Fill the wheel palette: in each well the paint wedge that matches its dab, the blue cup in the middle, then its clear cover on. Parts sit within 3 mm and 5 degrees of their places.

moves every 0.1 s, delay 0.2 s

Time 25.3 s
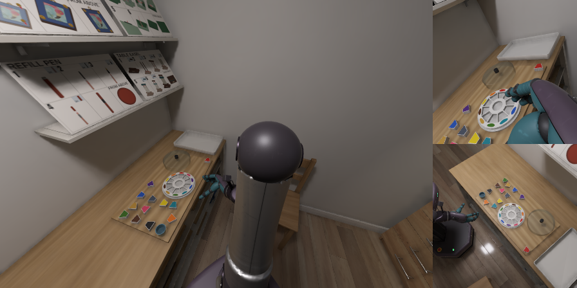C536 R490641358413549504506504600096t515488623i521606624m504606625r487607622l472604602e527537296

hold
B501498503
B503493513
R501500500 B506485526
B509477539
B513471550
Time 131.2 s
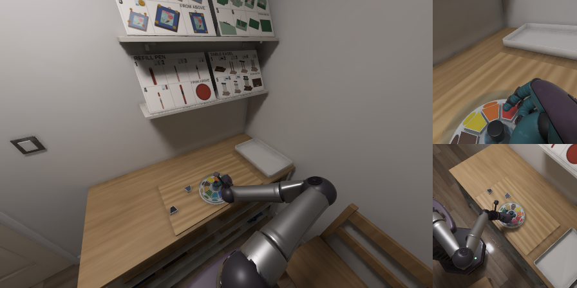C536 R510679397446572544562499579033t515514624i515579626m507544569r490541561l478540555e594598320

R527467476m500500502r500500502
R520475482
R513483488r500500502l501500501
R507491493l501500501
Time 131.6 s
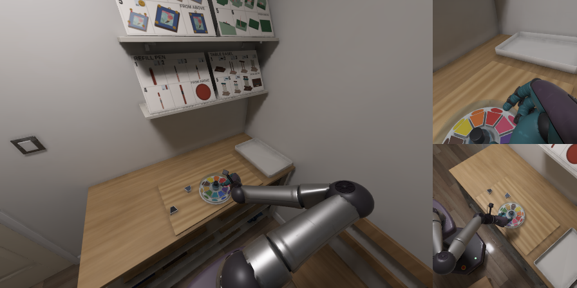C536 R520667389446572544562499578033t515514624i515580626m506544574r490541565l478540558e597585304

hold
Rl500499501
hold
hold
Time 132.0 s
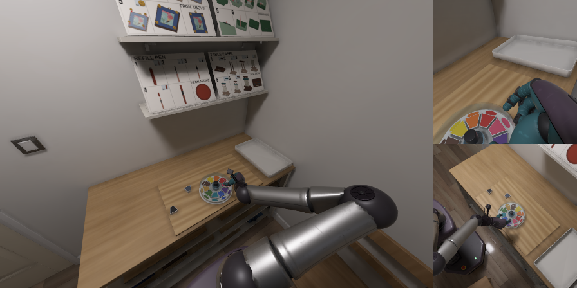C536 R523664387445572543562499579033t515514624i515580626m506544574r490541566l478539559e597582299

hold
hold
R501500500
hold
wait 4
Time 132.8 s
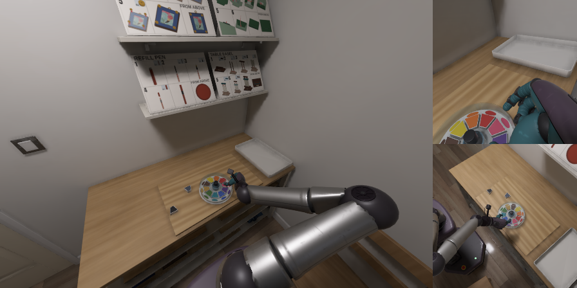C536 R523664387445572543562499579033t515514624i515580626m506544574r490541566l478539560e597582299

hold
hold
hold
hold
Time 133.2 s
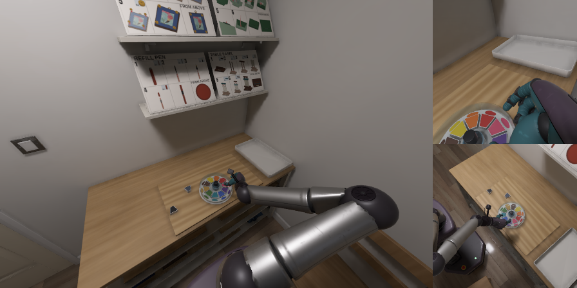C536 R523664387446572543562499579033t515514624i515580626m506544574r490541566l478539560e597582299

hold
hold
hold
hold
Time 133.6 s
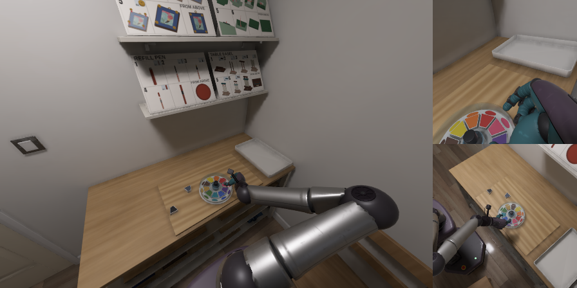C536 R523664387446572543562499579033t515514624i515580626m506544574r490541566l478539560e597582299

done
